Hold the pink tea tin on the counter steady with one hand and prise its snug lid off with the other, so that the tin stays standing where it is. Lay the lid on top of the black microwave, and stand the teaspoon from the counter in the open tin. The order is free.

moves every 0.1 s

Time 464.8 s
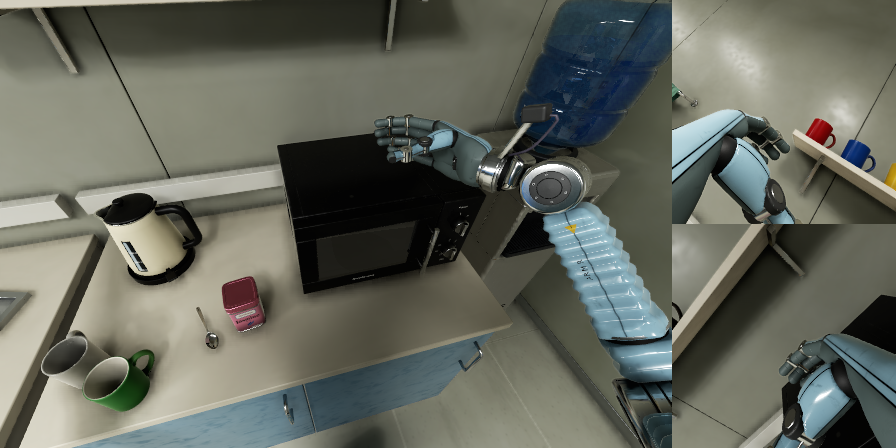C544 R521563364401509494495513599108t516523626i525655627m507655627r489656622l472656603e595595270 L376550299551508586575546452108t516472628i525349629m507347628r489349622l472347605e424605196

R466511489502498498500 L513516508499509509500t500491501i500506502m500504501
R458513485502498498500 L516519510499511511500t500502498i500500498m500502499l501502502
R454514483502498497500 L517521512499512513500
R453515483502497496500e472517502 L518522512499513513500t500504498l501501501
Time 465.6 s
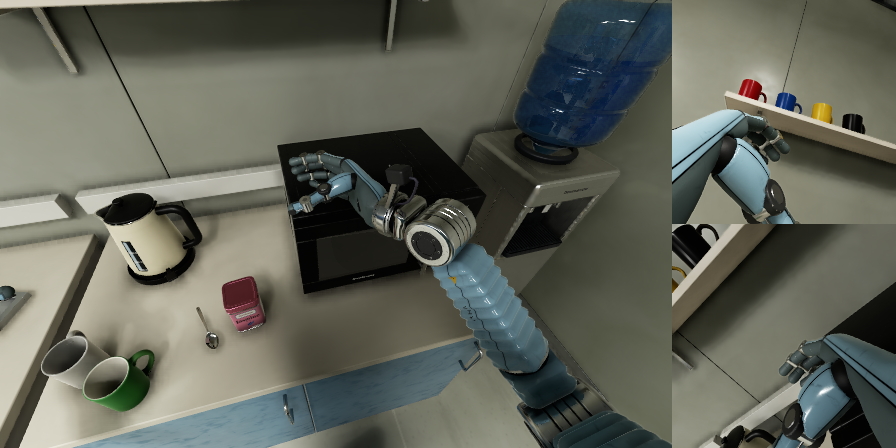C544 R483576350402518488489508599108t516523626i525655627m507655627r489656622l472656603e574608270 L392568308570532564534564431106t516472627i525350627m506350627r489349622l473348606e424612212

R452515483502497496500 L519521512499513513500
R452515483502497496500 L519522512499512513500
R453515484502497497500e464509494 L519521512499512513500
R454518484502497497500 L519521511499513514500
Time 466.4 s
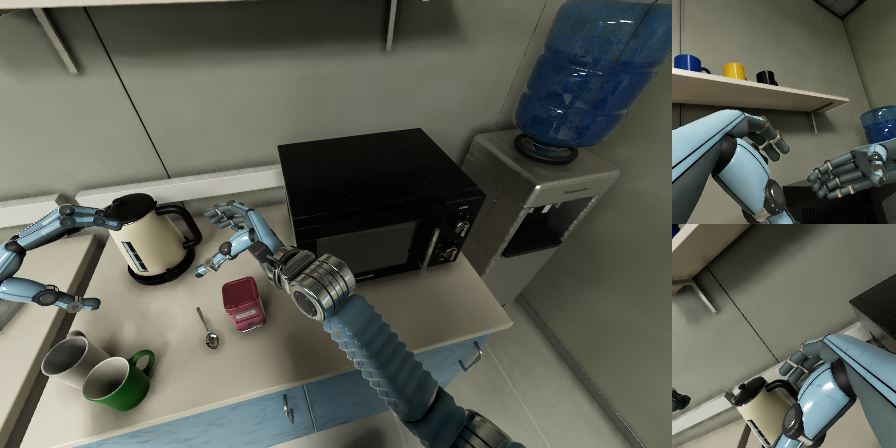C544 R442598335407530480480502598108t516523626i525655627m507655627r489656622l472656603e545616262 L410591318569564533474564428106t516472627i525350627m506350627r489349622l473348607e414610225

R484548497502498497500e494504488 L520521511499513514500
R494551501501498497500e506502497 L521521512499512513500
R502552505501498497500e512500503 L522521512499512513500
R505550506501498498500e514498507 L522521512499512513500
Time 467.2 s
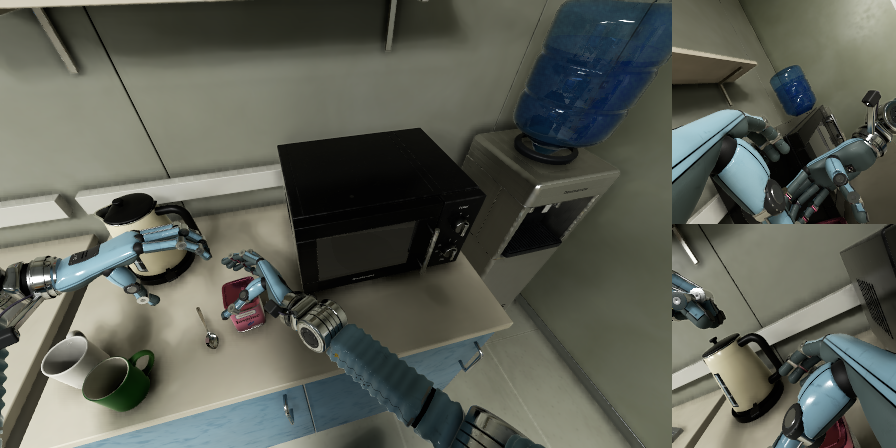C544 R442636337410537477475500597108t516523626i525655627m507655627r489656622l472656603e549615263 L428612328545589506426541446106t516472627i525350627m506350627r489349622l473348607e407605242

R501504501 L522522511500512513500
L522521511500512513500
L520520511500511512500
L516516508500508509500
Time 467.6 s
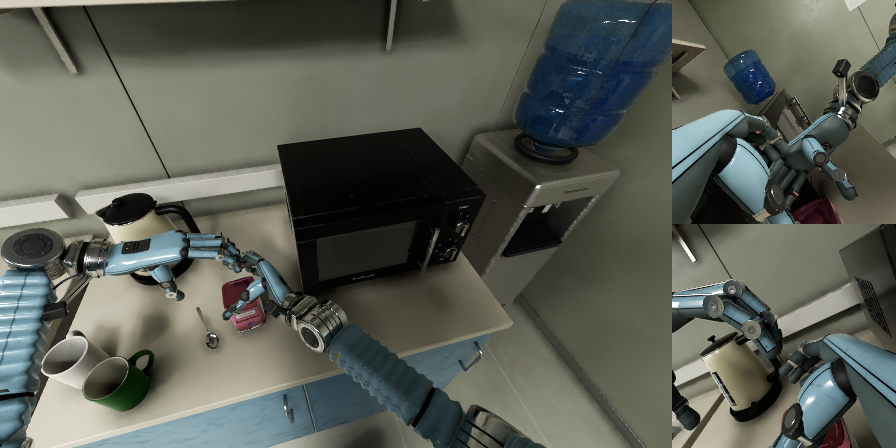C545 R442636338410537477475500597108t516523626i525655627m507655627r489656622l472656603e549615263 L436622332528596499411525461106t516472627i525350627m506350627r489349622l473348607e407603252

L511511505500506506500
R500500499 L507505502500503504500
L503501501
L500500500500500500500
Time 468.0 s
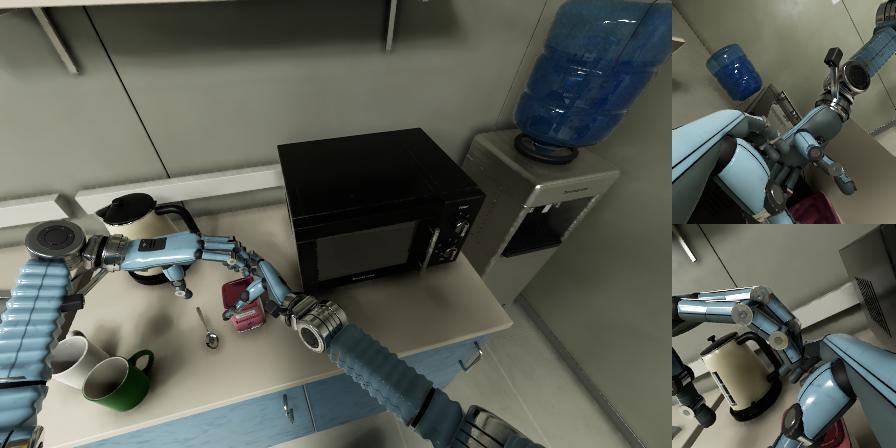C544 R442636338410537477475500597108t516523626i525655627m507655627r489656622l472656603e549615263 L439624333523597498409520464106t516472627i525350627m506350627r489349622l473348607e407602255

hold
Rt500501500i500499500m500499500r500499500l500499501
R501503501t500505500i500495500m500495500r500495500l500497502 L502504501
R502508503 L504510503
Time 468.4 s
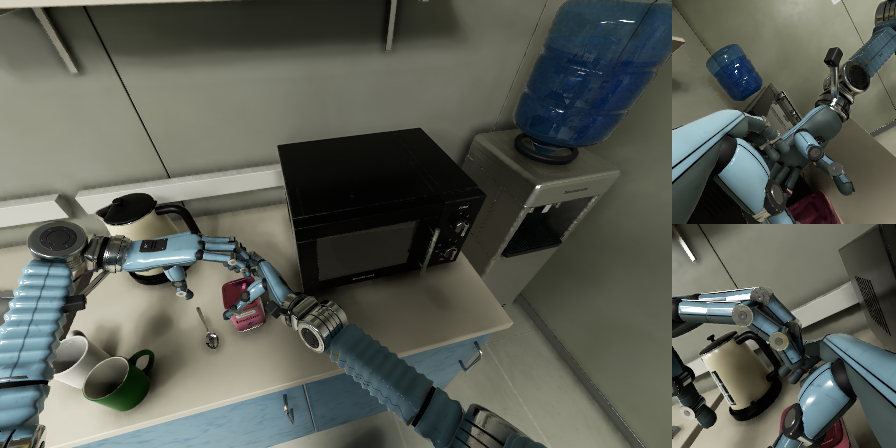C544 R442638338410537477475500597108t516526626i525652627m506652627r489653622l472653605e549615264 L439626334523597498409521464106t516472627i525350627m506350627r489349622l473348607e407603255

R504517504t500502501i500498501m500499501l500498501 L506519507
R505526506t500508502i500494502m500497501 L508529510
R506532505t500503500i500497500m500498500 L509534511
R506535502t500507500i500495501m500496500 L507533509
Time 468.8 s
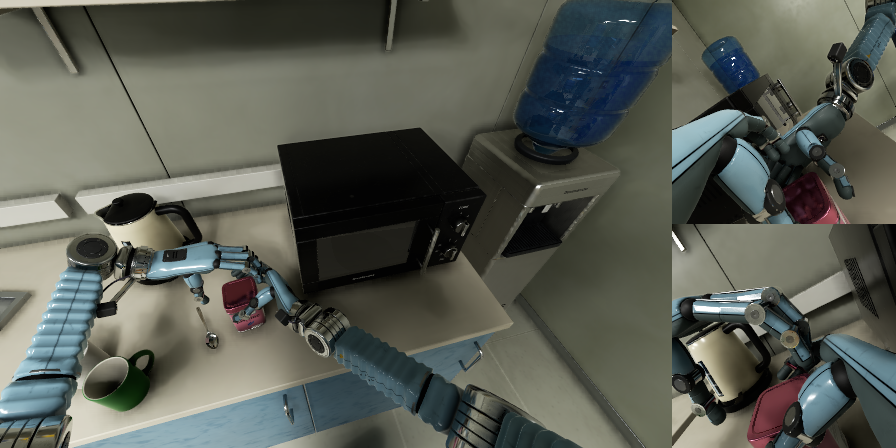C545 R444650340410537477475500597100t516532628i525647628m506649628r489651622l472652605e550613269 L442639338523597497409521465106t516472627i525350627m506350627r489349622l473348607e411604258

R505532500t500497498i500503498m500500499 L504528505
R504526499t500496499i500503499 L502521501
R503520499 L500517500
R502515500m500501500 L500515500
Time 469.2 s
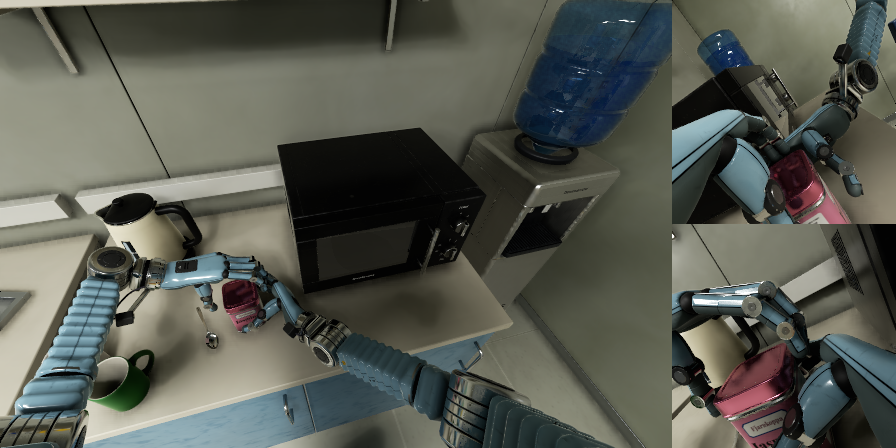C544 R445660340410537477475500597104t516529626i525649627m506649627r489651622l472652605e548610274 L443647339523597497409521464106t516472627i525350627m506350627r489349622l473348607e414605260

R501509500 L500510500
R500503500
L500500499
hold
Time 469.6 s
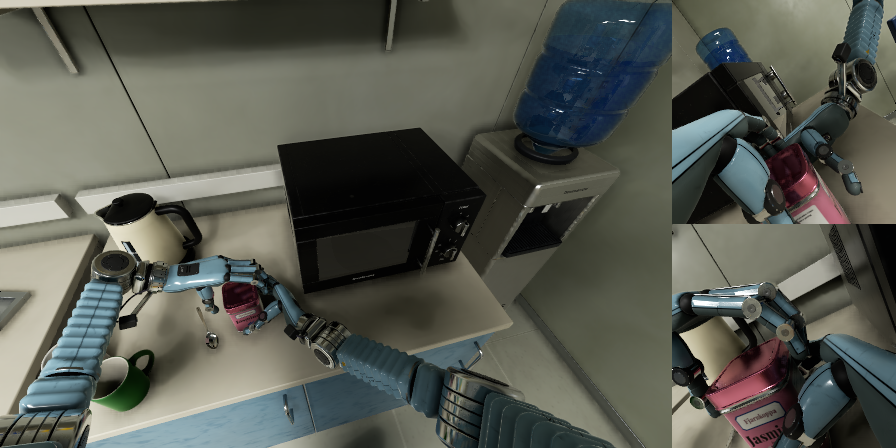C544 R446662340410537477475500597105t516528626i525650627m506650627r489651622l472652605e547610275 L443650339523597498409521465106t516472627i525350627m506350627r489349622l473348607e415606261

Rt500501500i500499500m500499500r500499500l501498502 Li500501500m500502500r500501500l499499499
Rt500503502i500495500m500495500r500495500l500494501 Lt500497502i500505500m500505500r500505500l499504500
Rt500505501 Lm500505500
Rt500503500i500495500m500495500r500495500 Lt500497501i500505500m500505500r500505500l500503499
Rt500505499i500495500m500495500r500495500l500496499 Lt500497501i500505500m500505500r500505500l500503498
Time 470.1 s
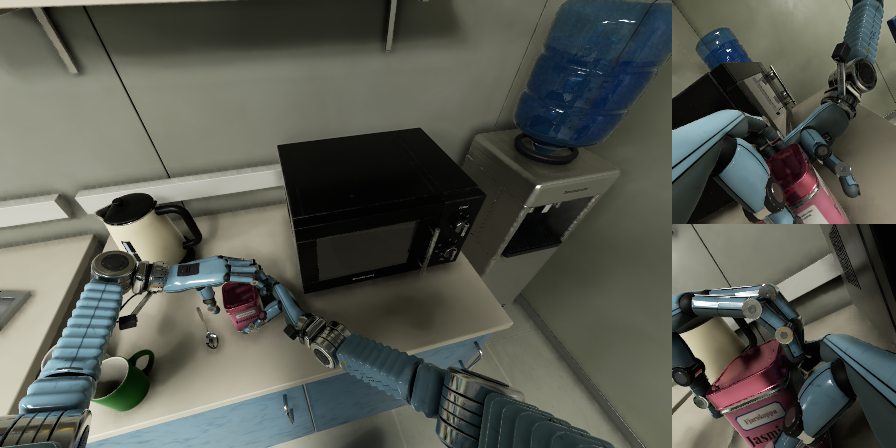C544 R446662340410537477475500597097t516532628i525645627m506645627r489647622l472646607e547610275 L443650339523597498409521464100t516470628i525354627m506354627r489353622l472353607e415606261

Ri500495500m500495500r500495500l500496500 Lt500494498i500505500m500505500r500505500l500504499
Ri500495500m500495500r500495500l500495500 Li500505500m500505500r500505500l500504499
Rt500505499i500495500m500495500r500495500l500496500 Lt500495498i500500501m500505500r500505500l500505500
Ri500495500m500495500r500495500l500496500 Lt500496499i500499500m500505500r500505500l500505500
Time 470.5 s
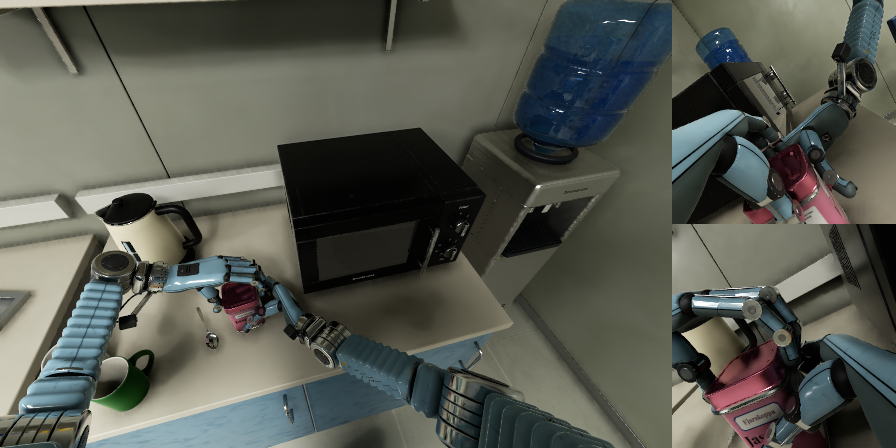C544 R446662340410537477475500597086t516536627i525638627m506639627r489640622l472640607e547610275 L443650339523597498409521464090t516465627i525359627m506360627r489360622l473358606e415606261

Rt500505500i500495500m500495500r500495500l500496500 Lt500497501i500505501m500503501r500501500l500504500
Rt500499500i500495500m500499500r500495500l500496500 Lt500489502i499512501m500506501r500503501
Rt500504501i500497501m500498500r500499500l500496499 Lt500481503i499517502m500509501r500504501
R501500500t500512502i500491501m500495500r500497501 Lt500480502i499516501m500510500r500505501
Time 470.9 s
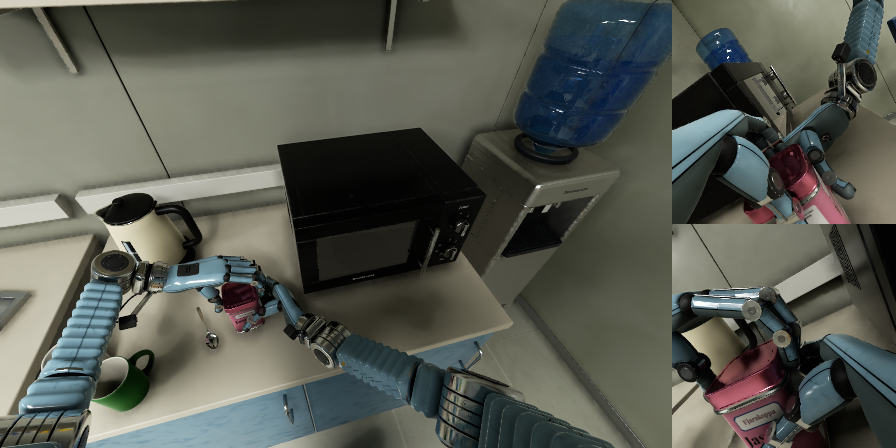C544 R445662340410537477475500597081t516537627i525635627m506636627r489636622l473634606e546610275 L443650339523597498409521464085t517462628i525360628m506361627r489361622l473362606e415606261

Rt500521502i499486501m500492500r500496501 Li499516501
Rt500521501i499485500m500492500
Rt500520500i499483500m500490500l500499500
R500500500500500500500
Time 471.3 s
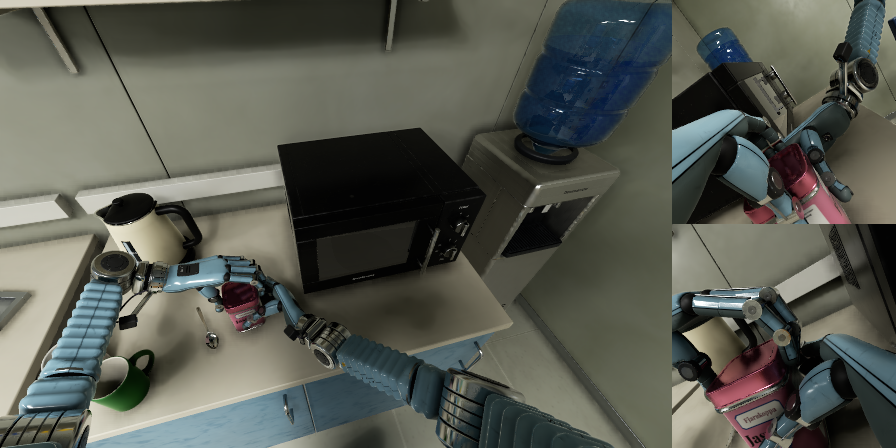C544 R446662340410537477475500597076t516543628i525635627m506636627r489636623l473633606e547610274 L443650339523597498409521464084t517461628i524360628m506360627r488361622l473362606e415606261

hold
hold
R500503500 L501496500
R501506500 L501493500
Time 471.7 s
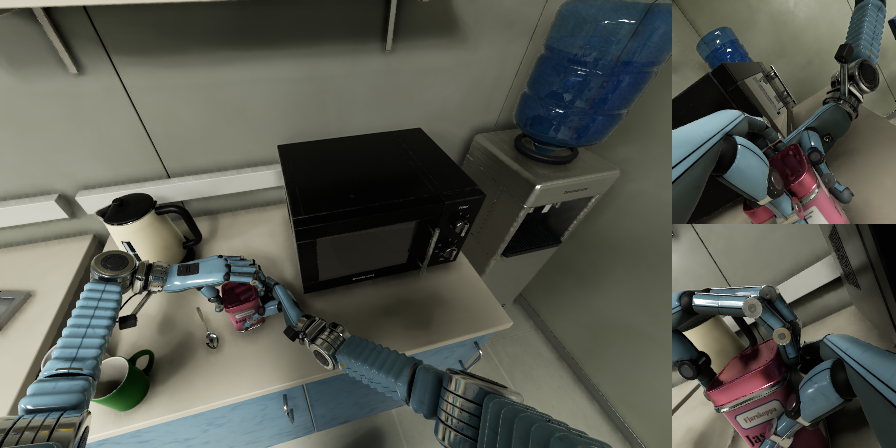C544 R445662340410537478476499597076t516542628i525635627m507636627r489636623l473633606e546610274 L443649339523597498409521464085t516461628i524360628m506361627r488361623l473362606e415606261

R501506500 L500490500
L500491500
L500489500
L500487500
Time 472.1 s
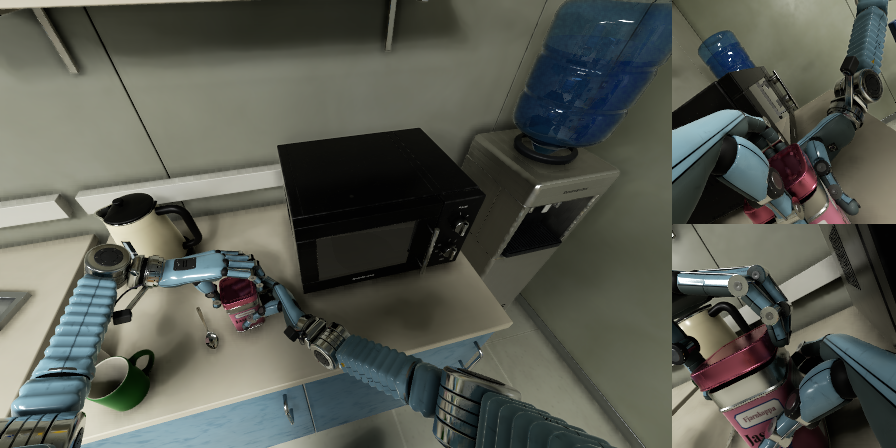C544 R445663340410537478475499597076t517543628i525635627m507636627r489636623l473633606e545610275 L443644339523597498409520464085t516461628i524360628m506360627r488361623l473362606e413605260

R501504500 L500483500
R501503500 L500480501
R501501500 L500482501
R501500500 L500486501
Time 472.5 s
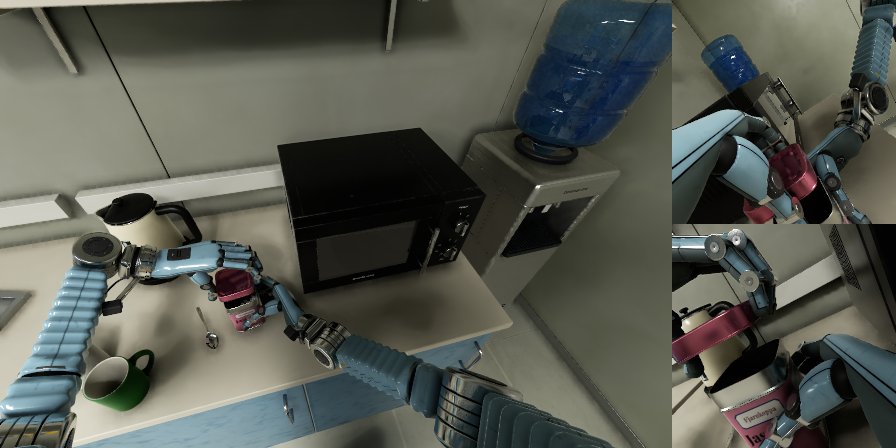C544 R445662340410537477475499597076t517543628i525635627m507636627r489636623l473633606e546610275 L443637339523597498409520464085t516461628i524360628m506360627r488361623l473362606e412604259

L500493500
Lt499483501
hold
hold
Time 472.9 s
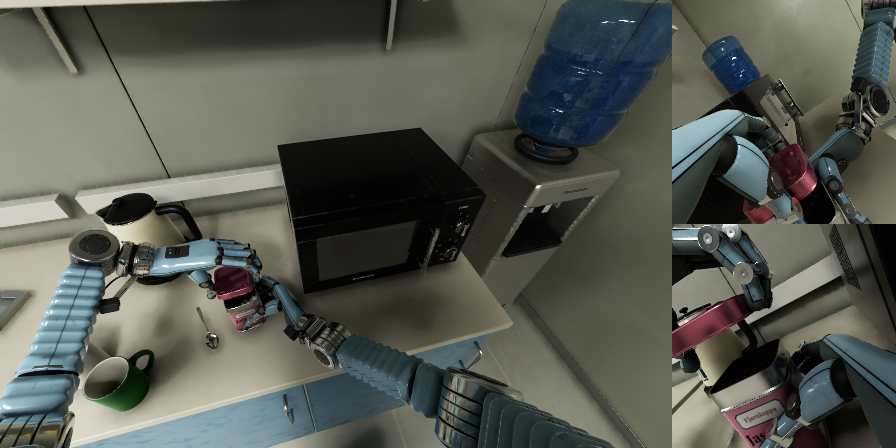C544 R446662340410537477475499597076t516543628i525635627m507636627r489637623l473633606e546610275 L443636339523597498409520464084t516461628i524360628m506360627r488361623l473362606e411604259

L501492503
L502484507
L504474512
L506465517499500500500
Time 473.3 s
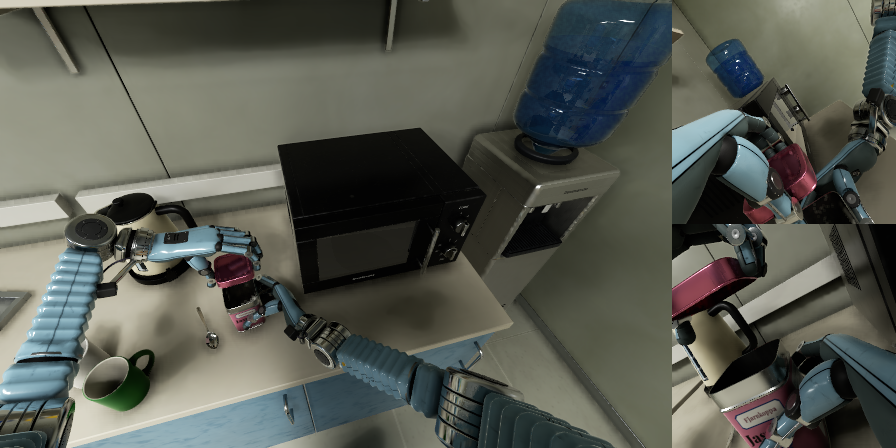C544 R446662340410537477475499597076t516543628i525635627m507636627r489637623l473633606e546610275 L444629342523597498409521464084t515461628i524360628m506360627r488361623l473362606e411602263

L510460522499499500500
L515459524499498501500
L520461526499497502500
L525463528499495502500
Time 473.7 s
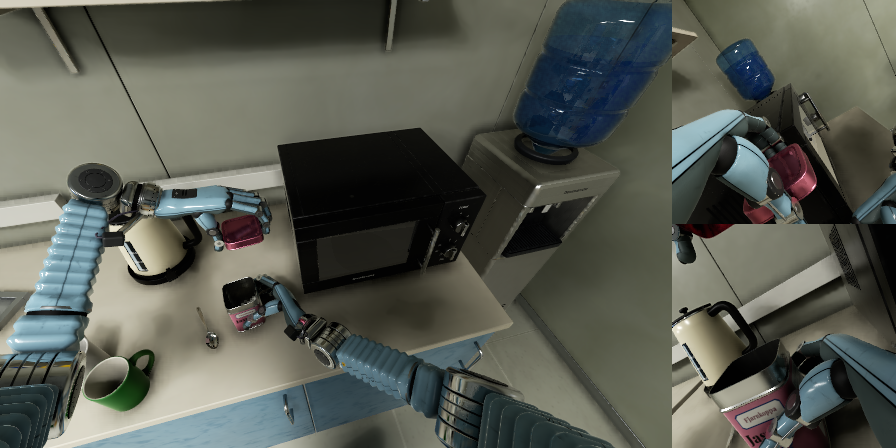C544 R446662340410537477475499597076t516543628i525635627m507636627r489637623l473633606e546610275 L451609354521598496410518461084t515461628i524360628m506360627r488361623l473362606e411596274

L530468529498494503500
L534473529498493503500
L538479529498492504500
L540484530499491504500
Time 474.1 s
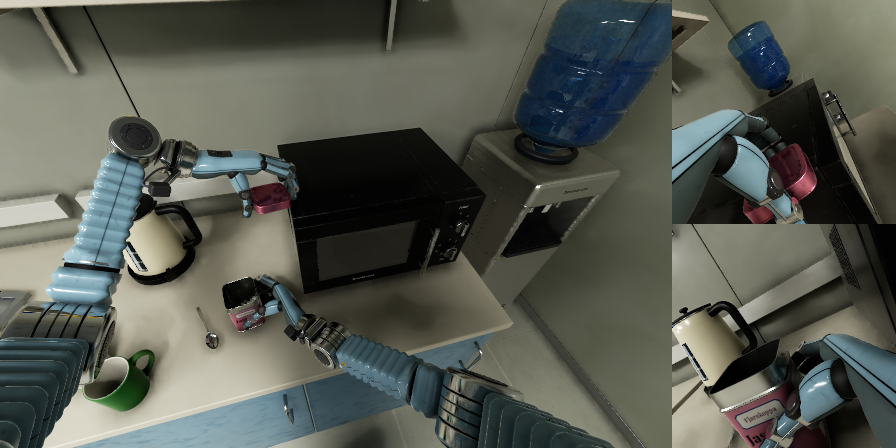C544 R446662340410537477475499597076t516543628i525635627m507636627r489637623l473633606e546610275 L466598368516599494414510450084t515461628i524360628m506360627r488361623l473362606e417589287

L542489529499490504500
L544493528498490505500
L545496527498490505500
L542501524499490505500
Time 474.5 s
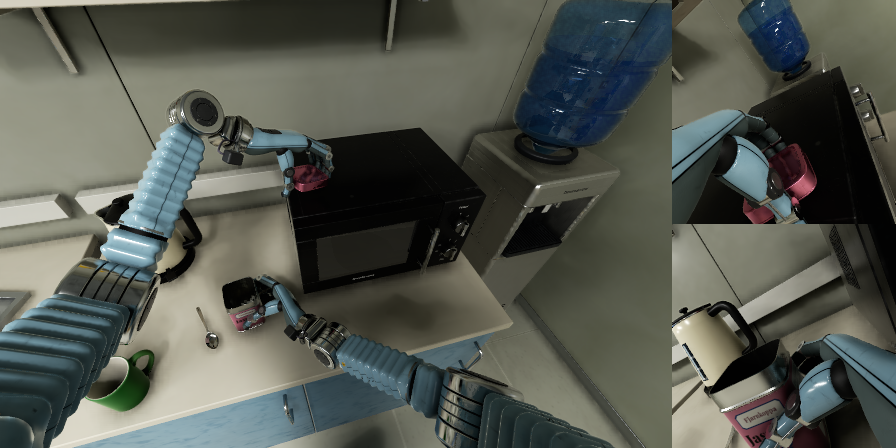C544 R446662340410537477475499597076t516543628i525635627m507636627r489637623l473633606e546610275 L482595379510599492421503439084t515461628i524360628m506360627r488361623l473362606e428584298

L528512516500493504500
L513521507
L503522502500499500500
L500517500
